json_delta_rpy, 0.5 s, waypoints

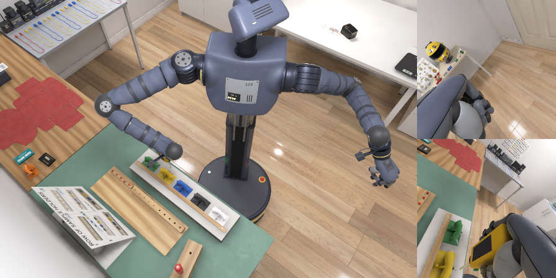R 243 -339 229, -7 -6 -100, -70 -71 9, 34, tips 2 18 122, 24 64 125, 6 70 126, -13 69 122, -28 87 110. L 302 565 344, 0 0 -100, -75 -67 0, 0, tips 21 -44 80, 18 -47 124, 6 -44 74, -10 -40 66, -22 -38 60. Base. Camera 897 37 1444, -53 -12 -84, -17 98 -3

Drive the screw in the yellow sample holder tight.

{"right": {"position": {"x": 3.4, "y": -0.2, "z": -5.8}, "rotation": {"roll": -2.1, "pitch": -1.5, "yaw": 0.6}, "grip": 0.20, "thumb": {"thumb_x": 6.9, "thumb_y": 42.3, "thumb_z": -14.2}, "index": {"index_x": -3.7, "index_y": -22.8, "index_z": -9.9}, "middle": {"middle_x": -0.7, "middle_y": -17.4, "middle_z": -5.9}, "ring": {"ring_x": 0.9, "ring_y": -7.5, "ring_z": -1.6}, "little": {"little_x": 0.0, "little_y": 0.4, "little_z": 0.0}}, "left": {"position": {"x": 0.1, "y": 0.6, "z": 0.4}, "rotation": {"roll": 0.1, "pitch": 0.0, "yaw": -0.1}, "thumb": {"thumb_x": 0.8, "thumb_y": -0.3, "thumb_z": 0.1}, "index": {"index_x": -0.7, "index_y": -1.8, "index_z": 1.0}, "middle": {"middle_x": -0.1, "middle_y": 0.4, "middle_z": -0.5}, "ring": {"ring_x": -0.1, "ring_y": 0.7, "ring_z": 0.5}, "little": {"little_x": -0.1, "little_y": -0.4, "little_z": 0.5}}, "base": {"forward": -0.2, "left": 0.0, "turn_left": 0.0}}
